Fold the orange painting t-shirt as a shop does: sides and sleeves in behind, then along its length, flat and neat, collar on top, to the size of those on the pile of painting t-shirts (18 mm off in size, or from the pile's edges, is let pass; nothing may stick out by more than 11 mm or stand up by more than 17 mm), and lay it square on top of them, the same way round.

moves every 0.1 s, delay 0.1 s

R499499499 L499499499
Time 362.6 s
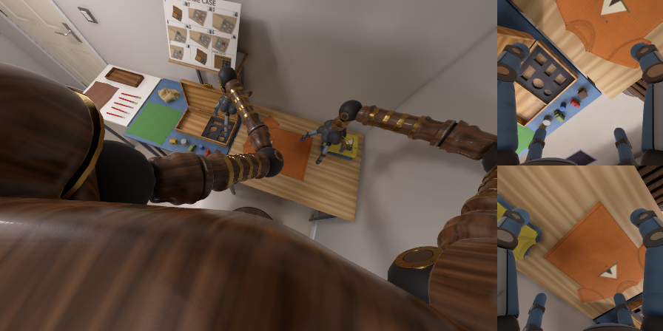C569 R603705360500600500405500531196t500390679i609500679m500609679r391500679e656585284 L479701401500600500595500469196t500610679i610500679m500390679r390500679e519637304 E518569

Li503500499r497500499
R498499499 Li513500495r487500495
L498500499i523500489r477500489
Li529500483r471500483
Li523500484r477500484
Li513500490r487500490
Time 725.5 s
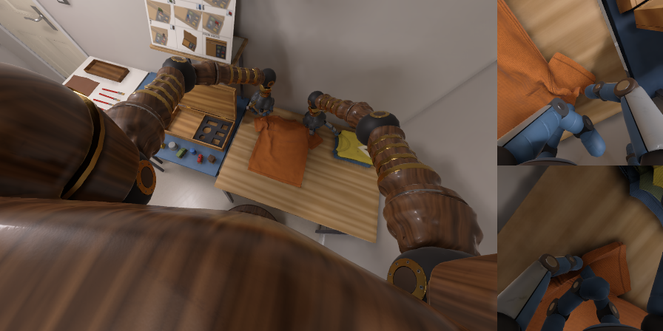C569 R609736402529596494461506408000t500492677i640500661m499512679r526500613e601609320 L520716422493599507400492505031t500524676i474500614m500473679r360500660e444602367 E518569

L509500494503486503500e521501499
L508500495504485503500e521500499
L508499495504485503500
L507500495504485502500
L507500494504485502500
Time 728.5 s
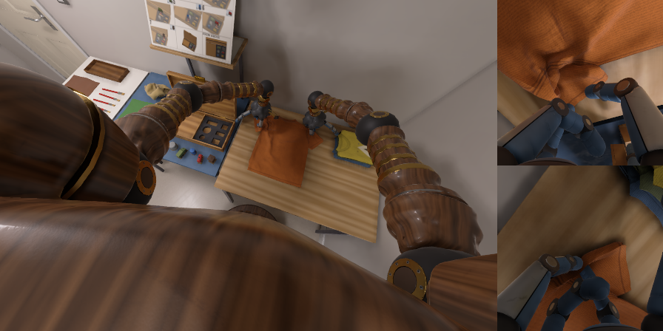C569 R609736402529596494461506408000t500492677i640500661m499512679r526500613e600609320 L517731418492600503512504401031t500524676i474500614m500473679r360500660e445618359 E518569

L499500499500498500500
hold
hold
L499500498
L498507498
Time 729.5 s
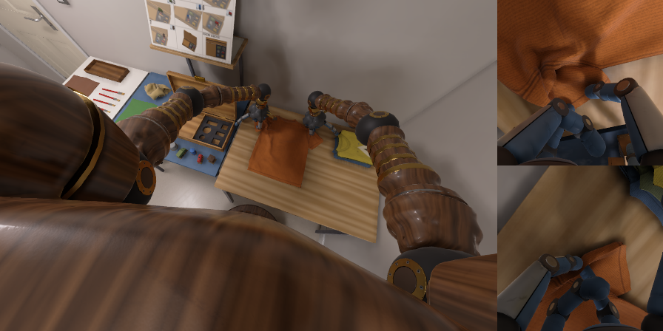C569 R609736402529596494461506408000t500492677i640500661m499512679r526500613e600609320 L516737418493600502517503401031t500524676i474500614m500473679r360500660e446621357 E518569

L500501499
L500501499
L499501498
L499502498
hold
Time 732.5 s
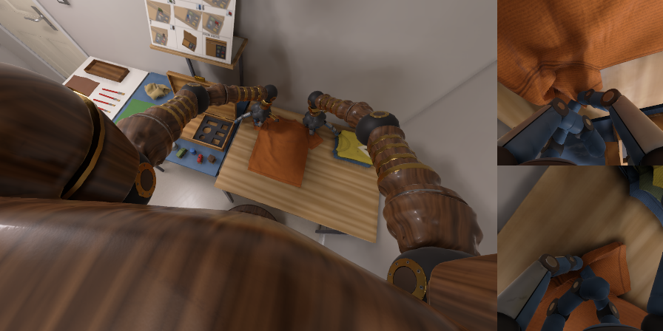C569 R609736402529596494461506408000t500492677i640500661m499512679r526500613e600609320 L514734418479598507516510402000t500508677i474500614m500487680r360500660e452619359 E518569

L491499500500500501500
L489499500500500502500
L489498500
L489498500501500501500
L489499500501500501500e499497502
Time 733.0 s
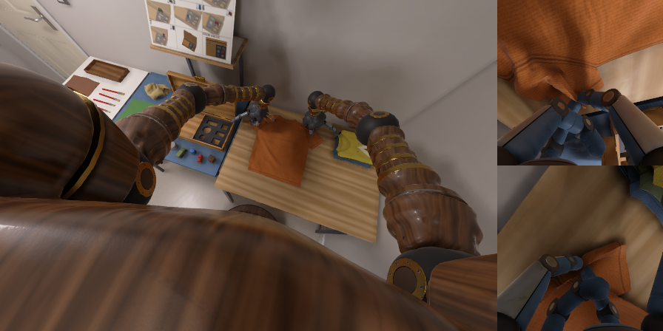C569 R609736402529596494461506408000t500492677i640500661m499512679r526500613e600609320 L509734418477597507516511402000t500508677i474500614m500487680r360500660e449619359 E518569

L489499500500500502500
L490498501
L492498500501500501500
L494498500
L496498499
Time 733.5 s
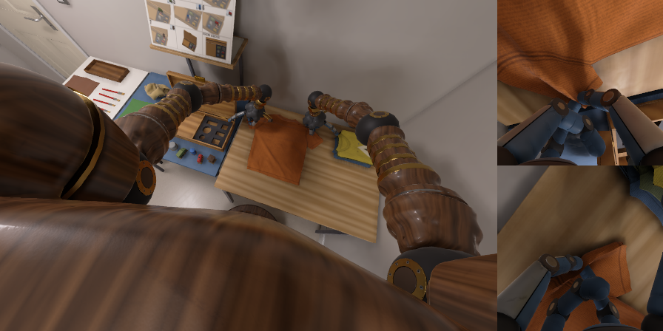C569 R609736402529596494461506408000t500492677i640500661m499512679r526500613e600609320 L504734419474596508515512402000t500508677i474500614m500487680r360500660e445618359 E518569

hold
hold
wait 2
Rt500490502m501505500 L500499499
hold
Rt500490502
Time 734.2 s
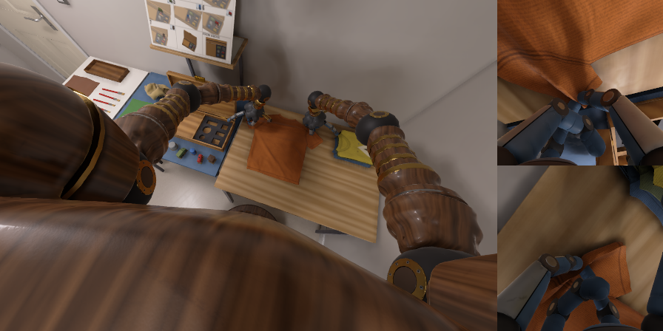C569 R609736402529596494461506408001t500491677i640500661m499512678r526500613e600609320 L503733419474596508515513402000t500508677i474500614m500487680r360500660e444618359 E518569

Rt500490501m500505500
Rt500490501m500505500
Rt500492501m500505500
Rt500498499m500505500
Rt500501498m500506501
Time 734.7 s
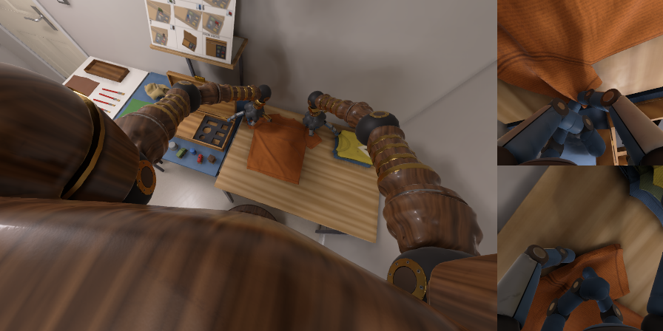C569 R609736402529596494461506408027t500474680i640500661m500520678r526500613e600609320 L503733419474596508515512402000t500508677i474500614m500487680r360500660e445618359 E518569

Rt500502498m500506501
Rt500502498
hold
hold
hold
hold
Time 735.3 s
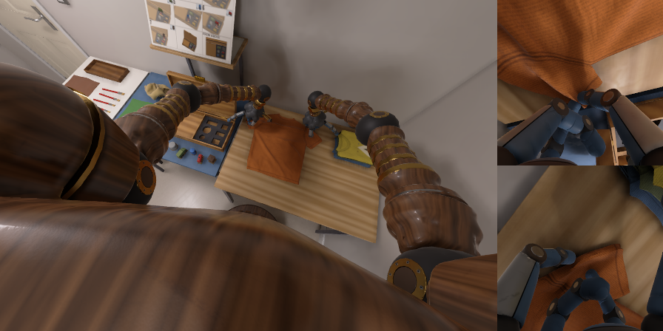C569 R609736402529596494461506408031t500477676i640500661m500527679r526500613e600609320 L503733419474596508515512402000t500508677i474500614m500487680r360500660e445618359 E518569

R501498497
hold
hold
R500498498
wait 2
R498489497
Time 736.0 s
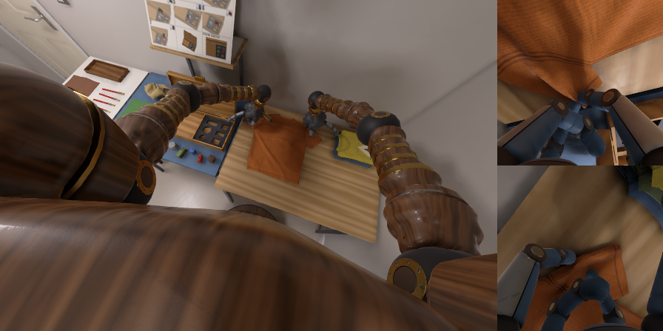C569 R610736402529596494461506408031t500477676i640500661m500527679r526500613e601609320 L503733419474596508515512402000t500508677i474500614m500487680r360500660e445618359 E518569

R498480496
R499476496
R497477496
R493477495499500502500
R489477492499499504500e513485500
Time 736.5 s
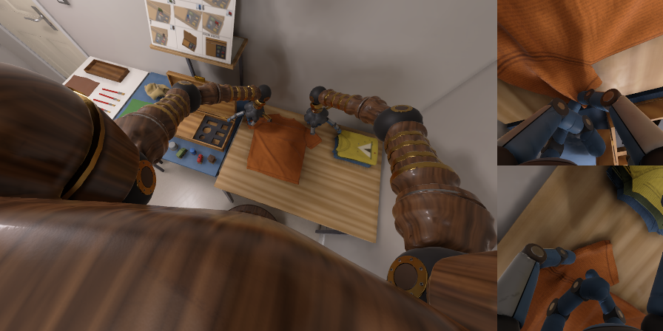C569 R608726401529596495461506408031t500476676i640500661m500527679r526500613e610602319 L503733419474596508515513402000t500508677i474500614m500487680r360500660e444618360 E518569

R488476491499498504500
R487476490499498504500
R486476490499499505500
R488478491499499505500
R493487494
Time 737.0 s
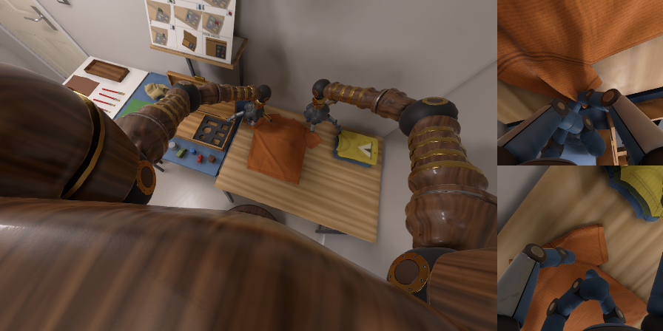C569 R601713396521598494464503407031t500476676i640500661m500527679r526500613e621592317 L503733419474596508515512402000t500508677i474500614m500487680r360500660e444618360 E518569

R498495497
hold
hold
hold
hold
R499499500
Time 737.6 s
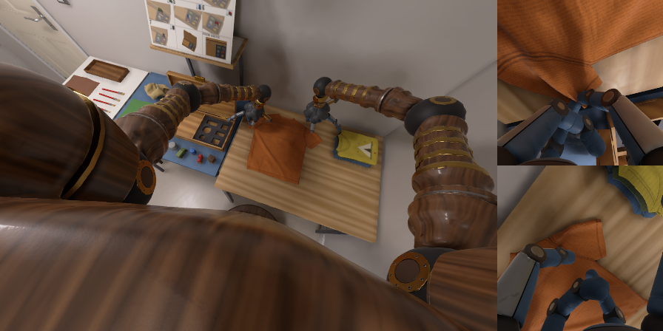C569 R600711395520598494464501407031t500476676i640500661m500527679r526500613e623590316 L503733419474596508515512402000t500508677i474500614m500487680r360500660e444618359 E518569

R499500500
hold
R500499499
hold
R499499498
R493499494
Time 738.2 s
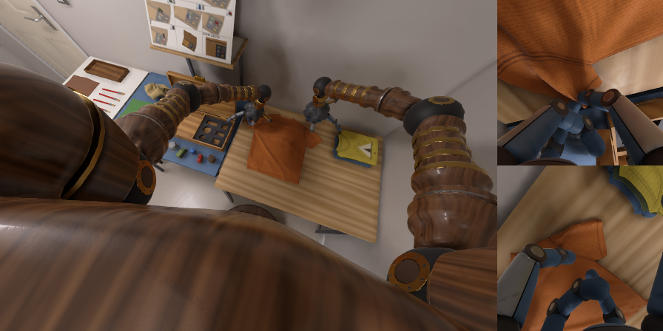C569 R600711396520598494464501407031t500476676i640500661m500527679r526500613e622590316 L503733419474596508515513402000t500508677i474500614m500487680r360500660e444618359 E518569

R486499490500499501500e497499502
R482499488
R481499487500499501500
R478500485500499501500
R477499484500499501500
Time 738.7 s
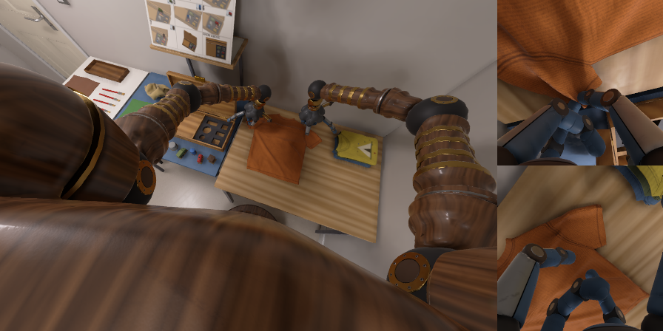C569 R591712390518598494465501406031t500476676i640500661m500527679r526500613e623589316 L503734419474596508515512402000t500508677i474500614m500487680r360500660e445618359 E518569

R475499483500499501500
R473500483500498502500e496500503
R471500482e494501504
R469499482500499502500
R467500481500498502500
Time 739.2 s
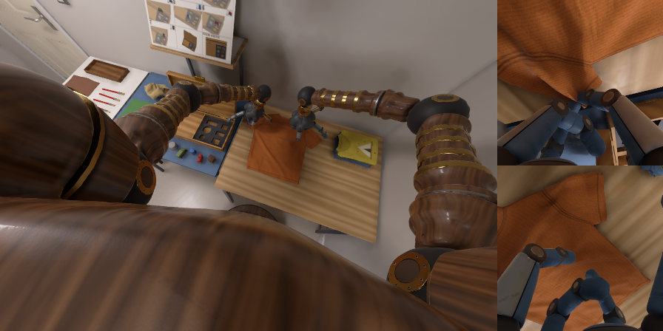C569 R576712381517599495468501405031t500476676i640500661m500527679r526500613e624589316 L503733419474596508515512402000t500508677i474500614m500487680r360500660e445618360 E518569

R467501480
R466501481500498502500
R465500481500498502500e488505506
R465500481500498502500e487503507
R464501481
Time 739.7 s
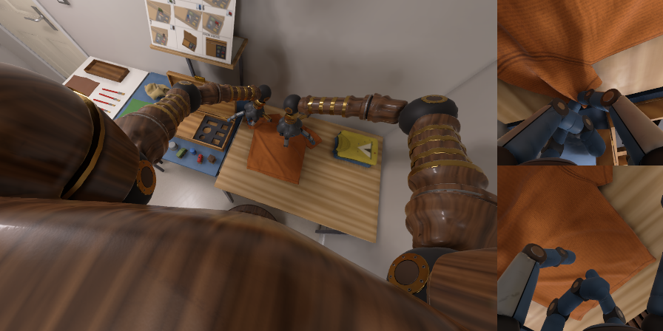C569 R557712371514599496471500404031t500476676i640500661m500527679r526500613e620591318 L503734419474596508515512402000t500508677i474500614m500487680r360500660e445618360 E518569

R463502480500498502500
R463503480500498502500
R462504481500498502500
R463505482500498502500e480509507
R463506482e478509507
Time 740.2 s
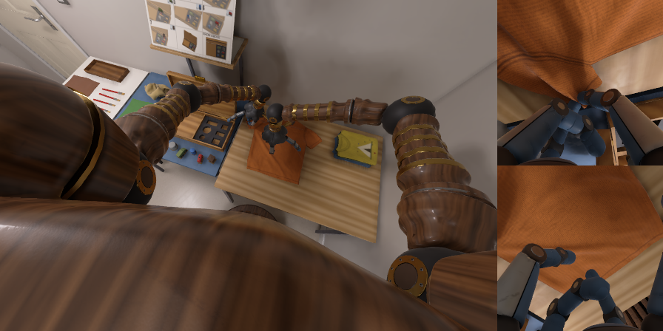C569 R537714361511599497475499403031t500476676i640500661m500527679r526500613e612595321 L503734419474596508515512402000t500508677i474500614m500487680r360500660e445618360 E518569

R465507483501499502500e480511505
R467508484501498502500
R470509485500498502500
R472509486500499502500
R476509488501499502500
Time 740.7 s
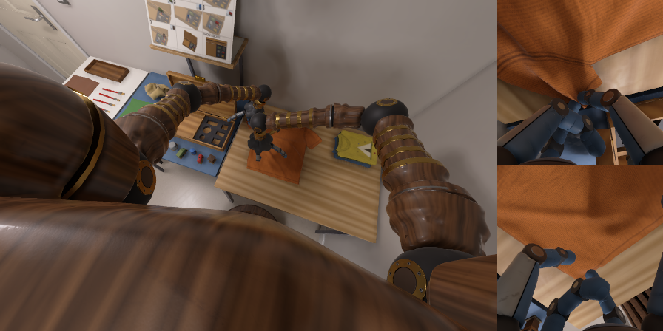C569 R518719353508600497477499403031t500476676i640500661m500527679r526500613e601600324 L503734419474596508515512402000t500508677i474500614m500487680r360500660e445618360 E518569

R479511489501498502500
R482513489
R484515491500499501500
R486517492500499501500e485511499
R488517493501499501500e487510499
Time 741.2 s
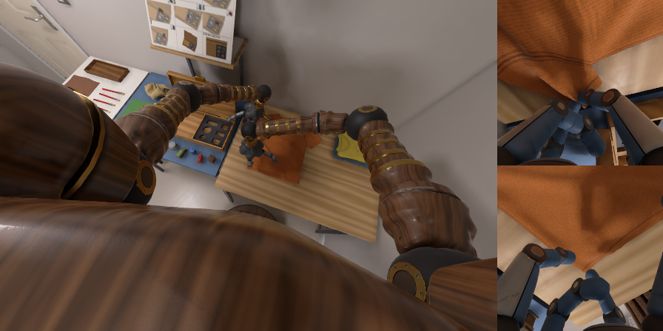C569 R507727348506600498480499402031t500476676i640500661m500527679r526500613e592607324 L503734420474596508515512402000t500508677i474500614m500487680r360500660e445618360 E518569

R491515494501499501500e489510498
R495508496
R499501498
hold
hold
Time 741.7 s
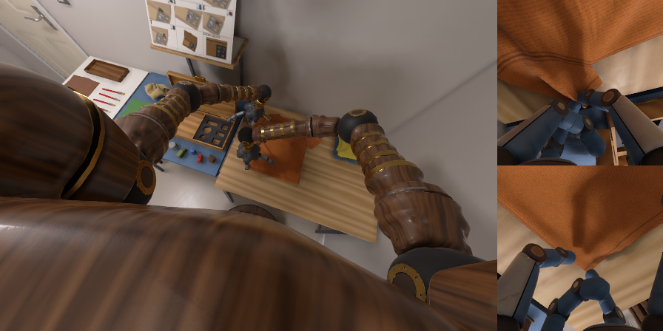C569 R504732346505600498481499402031t500476676i640500661m500527679r526500613e588611323 L503734420474596508515512402000t500508677i474500614m500487680r360500660e445618360 E518569

hold
hold
hold
R501499500
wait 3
R500504498
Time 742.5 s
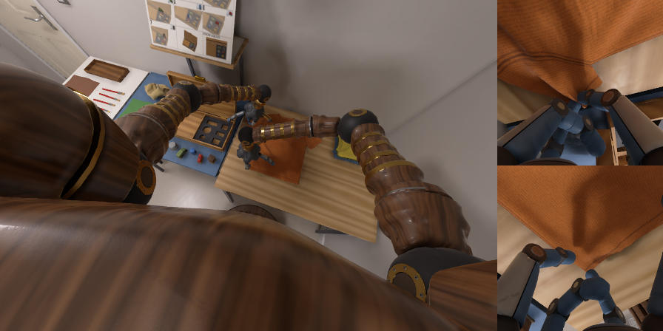C569 R504732347505600498481499402031t500476676i640500661m500527679r526500613e588611323 L503734420474596508515512402000t500508677i474500614m500487680r360500660e445618360 E518569

R500511498
R500512498
R500507498
R500503498
hold
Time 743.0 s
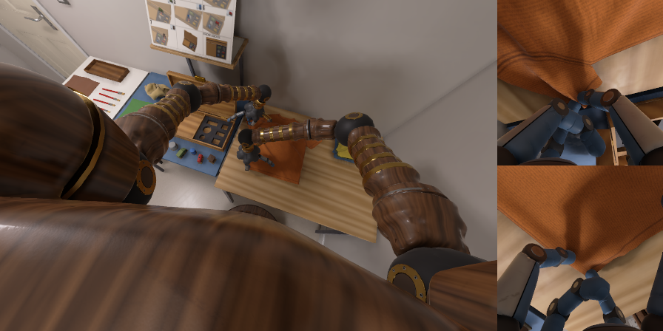C569 R504736346505600498481499402031t500476676i640500661m500527679r526500613e586613322 L503734420474596508515512402000t500508677i474500614m500487680r360500660e445618360 E518569

R501501499
R501502499
hold
R500501498
R500502499
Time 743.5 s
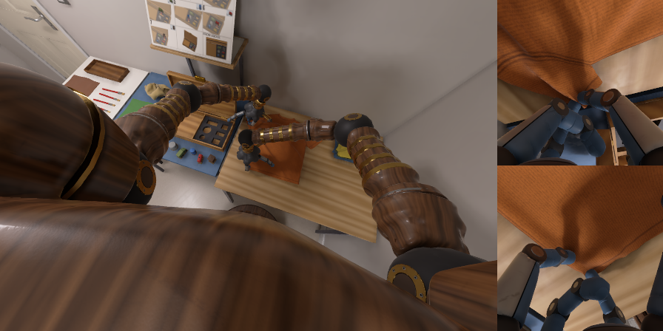C569 R504737346505600498481499402031t500476676i640500661m500527679r526500613e586614322 L503734420474596508515512402000t500508677i474500614m500487680r360500660e445618360 E518569

R501502499
R501502499
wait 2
Rt500505503m500495500
hold
Rt500505503m500495500
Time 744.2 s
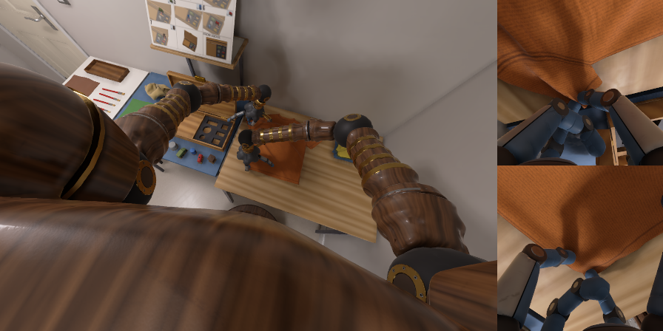C569 R504738347505600498481499402028t500478677i640500661m500525678r526500613e586614322 L503734420474596508515512402000t500508677i474500614m500487680r360500660e445618360 E518569

Rt500507500m500495500
Rt500510498m500495500
Rt500512496m500495500
Rm500495500
Rm500495500
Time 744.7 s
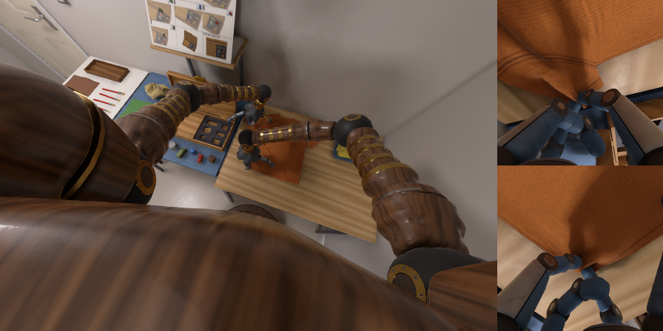C569 R504738347505600498481499402005t500492677i640500661m500516678r526500613e586614322 L503734420474596508515512402000t500508677i474500614m500487680r360500660e445618360 E518569

Rm500495499
Rm500495499
Rm500494499
hold
R501501499m500493498
R501499499m500493497
R500497499501501500500m500493497
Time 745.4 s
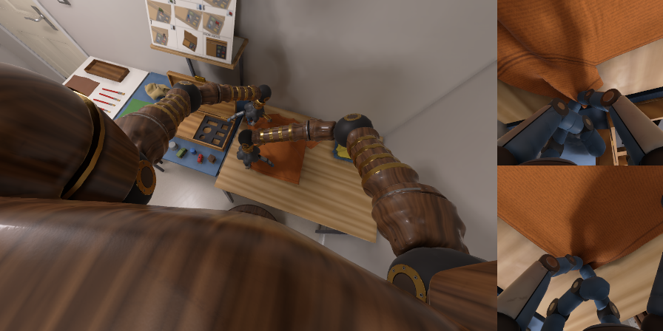C569 R504738346505600498481499402000t500492677i640500661m500512679r526500613e586614322 L503734420474596508515512402000t500508677i474500614m500487680r360500660e445618360 E518569

R499495499501502500500
R497493499500503500500
R496495499500503500500
R495497499500503500500
R493498499500503500500
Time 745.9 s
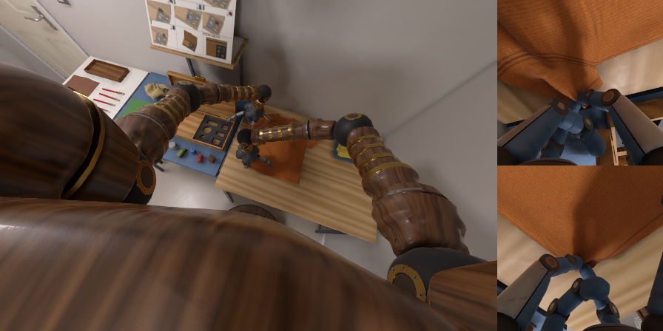C569 R502736346505600498476499403000t500492678i640500661m500512679r526500613e586614322 L503734420474596508515512402000t500508677i474500614m500487680r360500660e445618360 E518569

R492498499501503500500
R491499498501502500500
R490499497500502500500
R491499497500502500500
R493499498
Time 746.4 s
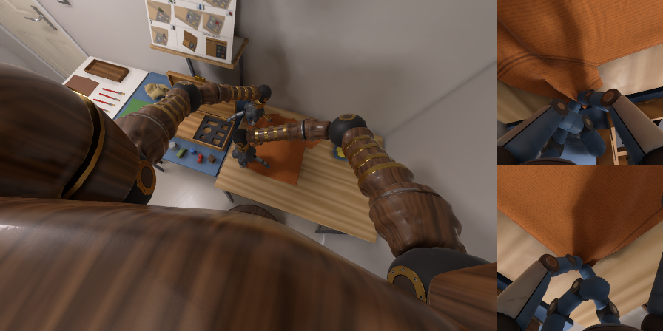C569 R497735346505600498472500404000t500492678i640500661m500512679r526500613e582615322 L503734420474596508515512402000t500508677i474500614m500487680r360500660e445618360 E518569

R496500499
R499500499500501501500
hold
hold
hold
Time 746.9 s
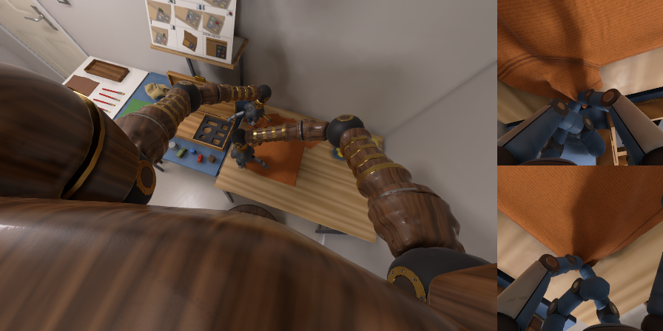C569 R495735346504600498470500404000t500492678i640500661m500512679r526500613e581616322 L503734420474596508515512402000t500508677i474500614m500487680r360500660e445618360 E518569

R501497499 L500495498500501500500
R501496499 L500491497499502499500
R501495499 L501489498499503499500
R502494498 L502487498499503499500
R503493498 L504485497499503499500
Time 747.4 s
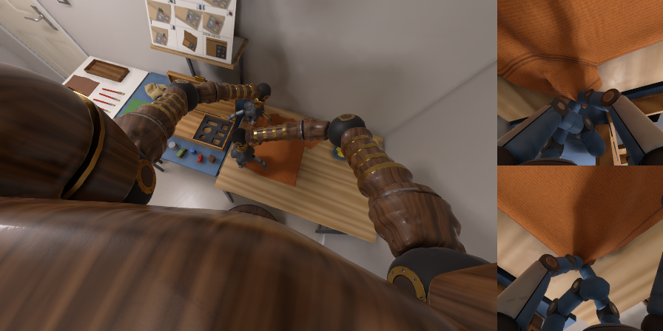C569 R496734346504600498470500404000t500492678i640500661m500512679r526500613e581615322 L504730419476597508512511401000t500508677i474500614m500487680r360500660e443617360 E518569

R503492498501500501500 L506485497499504499500
R503492498e505494502 L507485496499504499500
R504492497 L508483496499504499500
R506492497 L510483496499505498500
R507492497500501501500 L513484495499505498500e503492505
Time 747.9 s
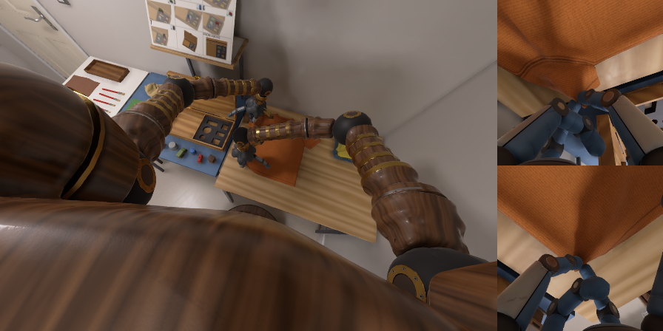C569 R497730345503600499470500404000t500492678i640500661m500512679r526500613e584612323 L507722418479597508505509401000t500508677i474500614m499487680r360500660e440614362 E518569

R507492497 L515484493498504498500
R508493496 L518484492498505498500
R510493496 L519485493499505498500
R510494496500500501500 L521487492499505498500
R511495496 L523489491498506498500
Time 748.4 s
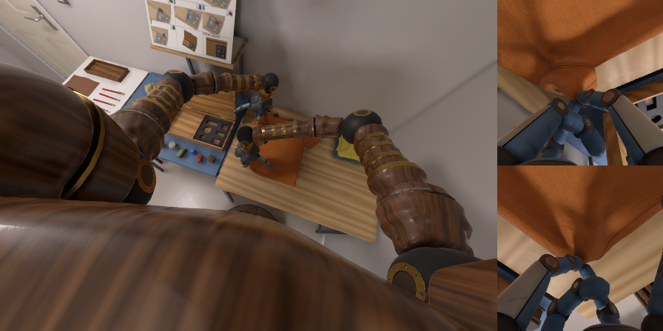C569 R502726344502600499470500405000t500492678i640500661m500512679r526500613e590610323 L516714415483598508496507400000t500508677i474500614m499488680r360500660e440610364 E518569

R512495496 L524491490498506498500e517494504
R512496495500501501500 L525493490498505498500e517496502
R513498495 L526495490498505498500e520501500
R513499494 L526498489499506498500e520501500
R513499495501500501500 L527499489499506498500
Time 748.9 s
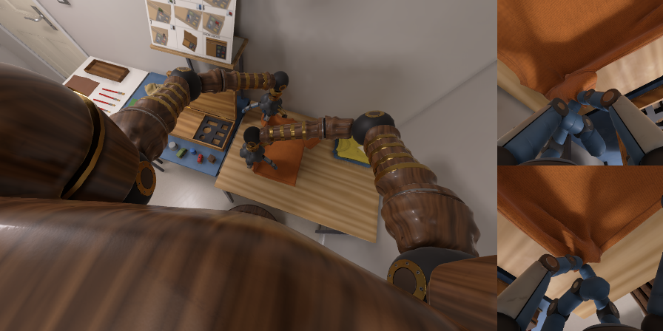C569 R508725342501600499469500405000t500492678i640500661m500512679r526500613e598609321 L530711410488599505485504401000t500508677i474500614m499488680r360500660e447608365 E518569

R512501495 L526502490499506497500
R512502495 L525505490499506497500
R511503495 L523507490499505498500
R510503496500501501500 L521508491498505498500m501507496
R509504496 L519510493499505498500e521503496
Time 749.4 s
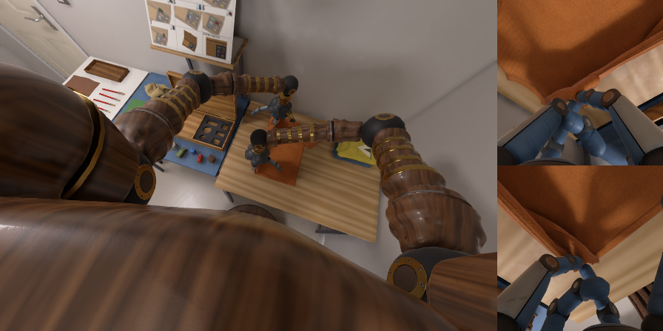C569 R514726340499600500468500405000t500492678i640500661m500512679r526500613e605609318 L544713405492600504474502403000t500508677i474500614m499488680r360500660e457610364 E518569

R509505496 L517511493499505498500
R507506496 L515512493499505498500
R506506497501500501500 L513513494499505497500
R505505498 L510513495499505497500
R504505498 L509512496499504498500
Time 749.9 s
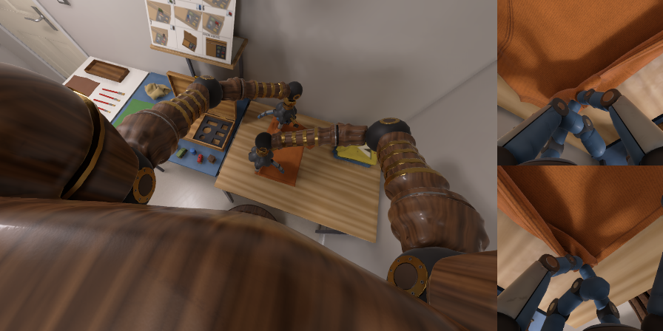C569 R518729339498600501468500405000t500492678i640500661m500512679r526500613e609611315 L552721402496600502465500406000t500507677i474500614m499487679r360500660e465613361 E518569

R503505498 L506512497500504499500
R503505498 L505512497500504498500
R502505499500501501500 L503511497499503498500
R501505499e500501500 L501510498499503499500
R500504498 L501509498500503499500
